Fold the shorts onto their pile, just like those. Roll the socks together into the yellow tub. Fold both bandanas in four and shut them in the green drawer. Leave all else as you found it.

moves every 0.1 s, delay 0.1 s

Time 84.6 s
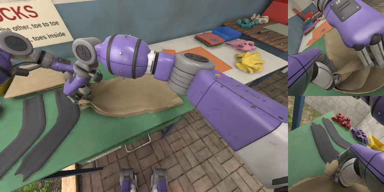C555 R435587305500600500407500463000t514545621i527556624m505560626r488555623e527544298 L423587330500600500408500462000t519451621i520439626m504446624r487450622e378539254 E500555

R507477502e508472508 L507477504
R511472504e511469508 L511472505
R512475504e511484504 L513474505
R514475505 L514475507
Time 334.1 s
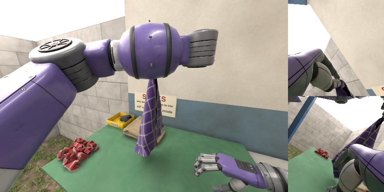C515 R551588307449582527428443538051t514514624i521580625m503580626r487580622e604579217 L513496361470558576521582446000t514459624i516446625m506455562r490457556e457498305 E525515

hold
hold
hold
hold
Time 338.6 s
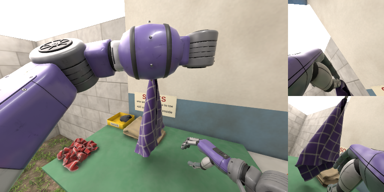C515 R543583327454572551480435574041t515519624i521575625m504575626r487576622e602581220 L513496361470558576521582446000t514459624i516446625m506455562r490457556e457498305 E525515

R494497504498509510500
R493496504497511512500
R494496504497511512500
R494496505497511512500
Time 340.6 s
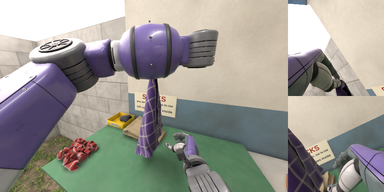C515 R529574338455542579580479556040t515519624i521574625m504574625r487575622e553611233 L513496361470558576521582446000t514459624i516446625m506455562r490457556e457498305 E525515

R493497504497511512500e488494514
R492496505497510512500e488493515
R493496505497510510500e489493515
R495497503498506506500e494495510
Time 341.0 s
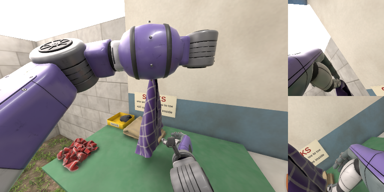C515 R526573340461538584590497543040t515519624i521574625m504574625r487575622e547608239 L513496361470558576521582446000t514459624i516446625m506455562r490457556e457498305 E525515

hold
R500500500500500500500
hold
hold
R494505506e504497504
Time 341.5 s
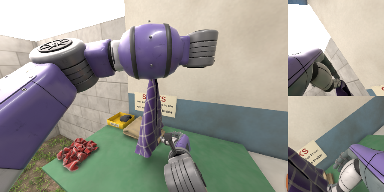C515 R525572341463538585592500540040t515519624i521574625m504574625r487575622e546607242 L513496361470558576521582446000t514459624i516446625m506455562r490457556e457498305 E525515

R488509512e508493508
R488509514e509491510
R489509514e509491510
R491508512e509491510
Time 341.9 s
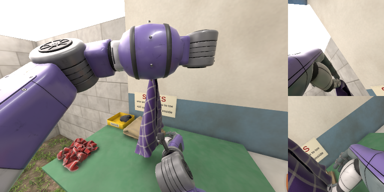C515 R521576346463538585592500540040t515519624i521574625m504574625r487575622e548604245 L513496361470558576521582446000t514459624i516446625m506455562r490457556e457498305 E525515

R492507511e509490510
R494506511e507491509
R496505510e504493508
R496505509e503493507
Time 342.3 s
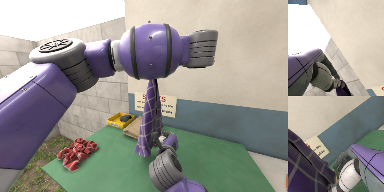C515 R518579351463538585592500540040t515519624i521574625m504574625r487575622e552600249 L513496361470558576521582446000t514459624i516446625m506455562r490457556e457498305 E525515

R496504509e503493507
R498503509e504493507
R499503508e504493507
R500502508e505492506
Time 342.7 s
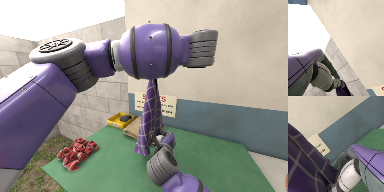C515 R517580355463538585592500540040t515519624i521574625m504574625r487575622e553597252 L513496361470558576521582446000t514459624i516446625m506455562r490457556e457498305 E525515

R501502507e505493505
R501501504e503496503
Re501499501
hold
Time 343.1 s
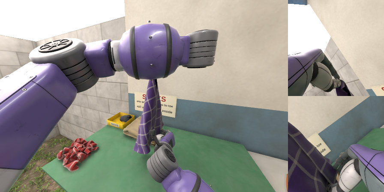C515 R517581357463538585592500540040t515519624i521574625m504574625r487575622e555595254 L513496361470558576521582446000t514459624i516446625m506455562r490457556e457498305 E525515

hold
hold
hold
hold
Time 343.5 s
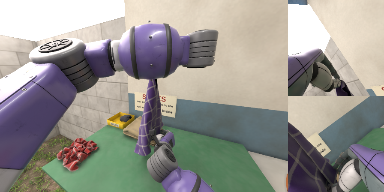C515 R517581357463538585592500540040t515519624i521574625m504574625r487575622e555595254 L513496361470558576521582446000t514459624i516446625m506455562r490457556e457498305 E525515

hold
hold
hold
hold
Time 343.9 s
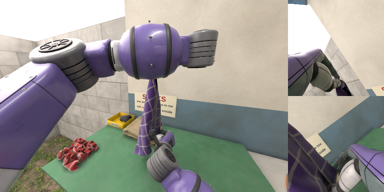C515 R517581357463538585592500540040t515519624i521574625m504574625r487575622e555595254 L513496361470558576521582446000t514459624i516446625m506455562r490457556e457498305 E525515

hold
hold
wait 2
R497499501500506500500m500501500e494494507
R494499502500512500500t500499500i500501500r500501500e489489513
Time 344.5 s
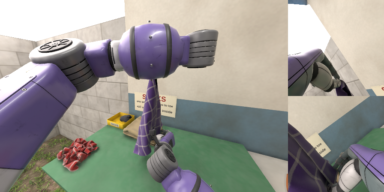C515 R517581357463538585592500540040t515519624i521574625m504574625r487575622e555595254 L513496361470558576521582446000t514459624i516446625m506455562r490457556e457498305 E525515

R494499502500514500500e486486515
R496500501500513500500e487486514
R498499501500512500500e489485514
R500499502500512500500e490484513
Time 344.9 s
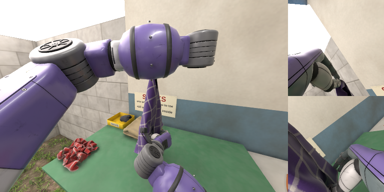C515 R515581358480537590598500522041t515519624i521575625m504575626r487576622e550589260 L513496361470558576521582447000t514459624i516446625m506455562r490457556e458498305 E525515

R501499503500511500500e491483513
R502499504499510500500e491483512
R504500504499511500500e490483512
R504500504500510500500e491484510
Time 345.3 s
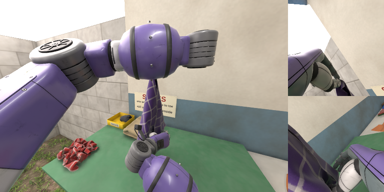C515 R517580359495537593600500505042t515519624i521575625m504575626r487576622e546582265 L513496361470558576521582446000t514459624i516446625m506455562r490457556e457498305 E525515

R503500503500506500500e495490506
hold
hold
hold
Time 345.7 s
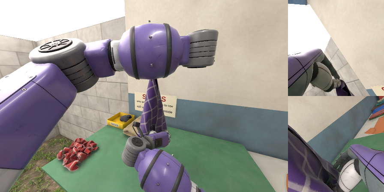C515 R518580360504537593600500495042t515518624i521575625m504575626r487576622e543578268 L513496361470558576521582446000t514459624i516446625m506455562r490457556e457498305 E525515

hold
hold
hold
hold
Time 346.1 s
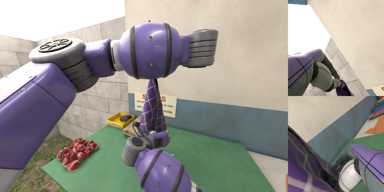C515 R518580360504537593600500495042t515518624i521575625m504575626r487576622e543578268 L513496361470558576521582446000t514459624i516446625m506455562r490457556e457498305 E525515

hold
hold
hold
hold
hold
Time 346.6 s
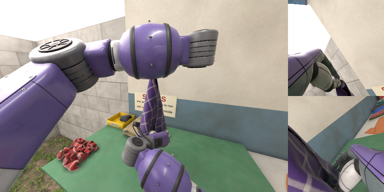C515 R518580360504537593600500495042t515518624i521575625m504575626r487576622e543578268 L513496361470558576521582446000t514459624i516446625m506455562r490457556e457498305 E525515

hold
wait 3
R500499501t500504500i500498500m500499500r500495500
R500499503t501513498i500493499m500496499r500494500e501494503
R500499504t502523495i500487498m500493498r500495500e501491504
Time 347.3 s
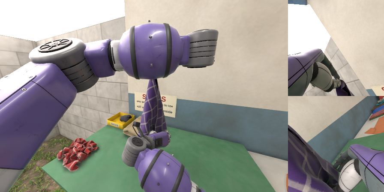C515 R518580361504537593600500495041t515519624i521575625m504575626r487574622e543578268 L513496361470558576521582446000t514459624i516446625m506455562r490457556e457498305 E525515

R500499504t502527491i499484496m500490497r500496500e501492503
Rt502520493i499487497m500491498r500495500e501493503
R500500501t501510497m500493499r500494500
Rt500501501i500496500m500497501r500494500
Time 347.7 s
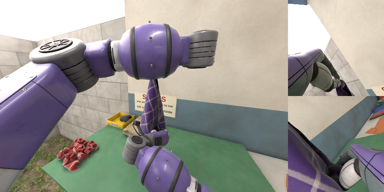C515 R518580362504537593600500495001t517546618i520559622m504564623r487567622e544574270 L513496361470558576521582446000t514459624i516446625m506455562r490457556e457498305 E525515

Rt499496503i500498500r500495500
Rt499494503
Rt499493503i501500500m500501501r500499500
Rt499488504i501504502m500501502r500502500
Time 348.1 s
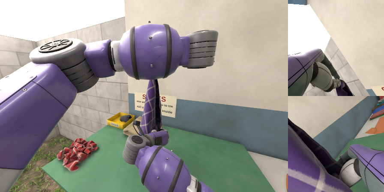C515 R518580362504537593600500495002t516543620i520558623m504561624r487561622e544574270 L513496361470558576521582446000t514459624i516446625m506455562r490457556e457498305 E525515

Rt499494502m500502501r500499500
Rt500503499i499500500m500499499r500498500
Rt500500501i500500501m500498500r500499500
Rt500502500i500499500m500499500r500498500
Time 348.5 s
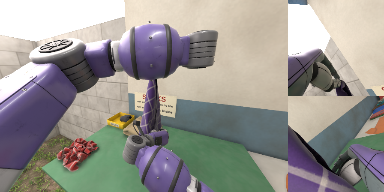C515 R518580362504537593600500495011t515536623i521561625m504563625r487560622e544574270 L513496361470558576521582446000t514459624i516446625m506455562r490457556e457498305 E525515

Rt501510497i500493498m500497499r500498500
Rt500500501i500496500m500497500
Rm500497501
Ri500503501m500502501r500498500
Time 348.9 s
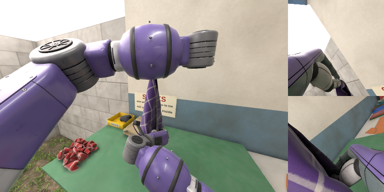C515 R518580362504537593600500495001t516542622i521557624m504559624r487558622e544574270 L513496361470558576521582446000t514459624i516446625m506455562r490457556e457498305 E525515

Rt501510497i500495498m500498499r500496500
Rt500501500i500498500m500498500
Rt500502501i500497501m500496501r500494499
Ri500497501m500496501r500494500
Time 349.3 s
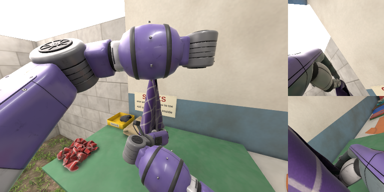C515 R518580362504537593600500495000t515542623i521556625m504558625r487555622e544574270 L513496361470558576521582446000t513459624i516446625m506455562r490457556e457498305 E525515

Rt500503500i500495500m500495500r500494500
Rt500506499i500494499m500494499
Rt500506499i500493498m500494499
Rt500502499m500494499
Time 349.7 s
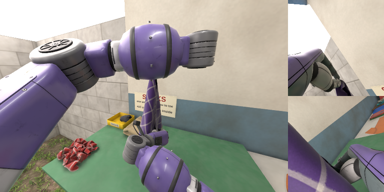C515 R518580362504537593600500495000t515540625i521553626m504553626r487548622e544574270 L513496361470558576521582446000t513459624i516446625m506455562r490457556e457498305 E525515

Rt500508497m500497498
Rt501520493i499489496m500494496
Rt503530487i498484493m501492495
Rt503531485i497482492m501491495
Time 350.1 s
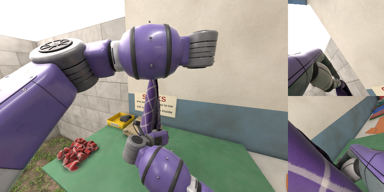C515 R518580362504537593600500495000t515540625i522552626m504552626r487547622e544574270 L513496361470558576521582446000t514459624i516446625m506455562r490457556e457498305 E525515

hold
hold
Rt503528486
Ri496483492
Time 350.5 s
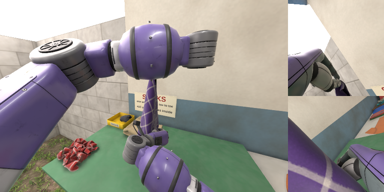C515 R518580362504537593600500495000t515543624i523551626m505550625r487547622e544574270 L513496361470558576521582446000t514459624i516446625m506455562r490457556e457498305 E525515

hold
hold
hold
hold
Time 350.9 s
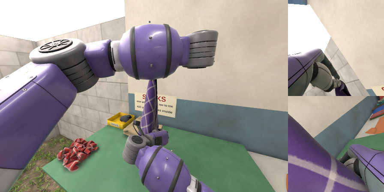C515 R518580362504537593600500495000t514544624i521552626m504550624r487547622e544574270 L513496361470558576521582446000t514459624i516446625m506455562r490457556e457498305 E525515

hold
hold
hold
hold
hold
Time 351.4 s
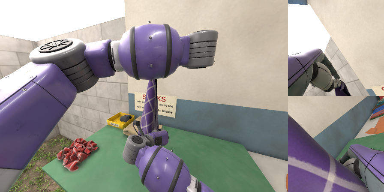C515 R518580362504537593600500495000t514544624i521552626m504550624r487547622e544574270 L513496361470558576521582446000t514459624i516446625m506455562r490457556e457498305 E525515

hold
hold
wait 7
R507499495499498498500e516495501 L499502498500506501500
R514497489498496495500e530492500 L498504496499513501500
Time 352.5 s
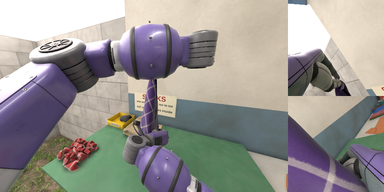C515 R518580362504537593600500495000t514544624i521552626m504550624r487547622e544574270 L513496361470558576521582446000t514459624i516446625m506455562r490457556e457498305 E525515

R517495486498495494500e533495497 L496504495499515500500
R517495486498495494500 L496504494498515500500t503487495i502512495
R517495486498495494500 L497505495498515500500t503489496i502511496
R517494486498495495500 L497505496499515500500e471506500
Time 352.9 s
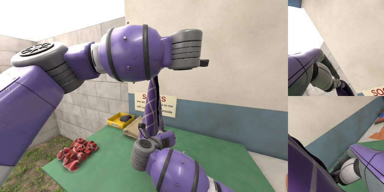C515 R524578357501540592600492502000t514544624i521552626m504550624r487547622e557572268 L512498359486558580509581442000t514459624i516445625m506455562r490457556e446500307 E525515

R517493486498496495500 L497505496499515500500
R518492486498496494500 L497504495498515500500t503487495i502512495e472513501
R518492485497494492500 L497505495498515500500t502489496i501511496e473521504
R518490484496493491500 L497504496499515500500
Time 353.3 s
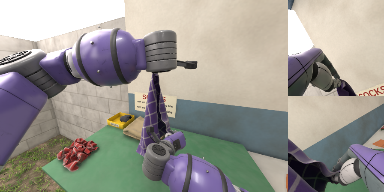C515 R532575350498543590598484509000t514544624i521552626m504550624r487547622e569572264 L512500357504560580495580440000t514459624i517445625m506455562r490457556e434504307 E525515

R517489484496493491500 L497504497499515500500i502511496
R518488484495493491500 L496504496499515500500
R518487484495492491500 L496505496498515500500t503487495i502512495
R518486484495492491500 L497504496498515500500t503484494i503515494
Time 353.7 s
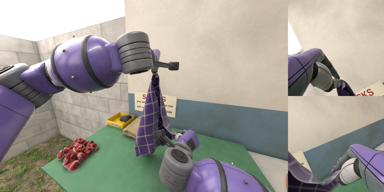C515 R540571343495549587594472521000t514544624i521552626m504550625r487547622e581568258 L511502355522561576482579442000t514459624i516446625m506455562r490457556e422511307 E525515

R519485483495493491500 L497504497499515500500t503486495i503513495
R518484482495493491500e527482481 L497505497499515500500t502489496i501511496
R518484482495493491500e527481479 L497505496499515500500t502488496i501513495
R519483481495492491500e526480476 L497504496499515500500
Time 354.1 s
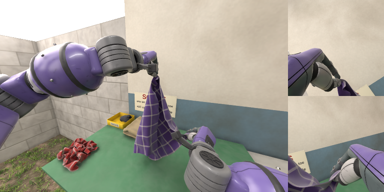C515 R547564335492556582586462534000t514544624i521552626m504550625r487547622e593561250 L510504353538563568468578446000t514458623i518445625m506455562r490457556e412517304 E525515

R520481481495492491500e525480474 L498505497498515500500
R518481482495493492500e521481475 L498504497498514500500t503485494i502516493
R510489489497496495500e512488485 L498502498499509500500t502487495i501514494
L499500500500503500500t502489496i501512495
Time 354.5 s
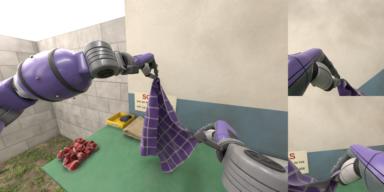C515 R555557326491564577576454547000t514544624i521552626m504550625r487547622e604553240 L510506351551564557457577452000t514458624i518445625m506455562r490457556e405522301 E525515

R501500500
hold
hold
hold
